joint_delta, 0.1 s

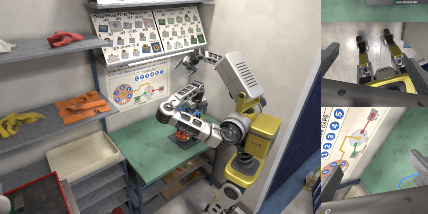R joints 119 37 -88 84 77 -86 -77, 587 -210 508, 67 -8 -74, -65 -56 -52, 110. L joints 112 27 -85 118 -66 88 -114, 310 31 353, 0 -11 -99, -44 -89 10, 110. Torso joints 475. Base. Camera -195 961 1043, 56 -65 -52, -76 -65 -1

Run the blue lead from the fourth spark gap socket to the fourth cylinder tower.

done
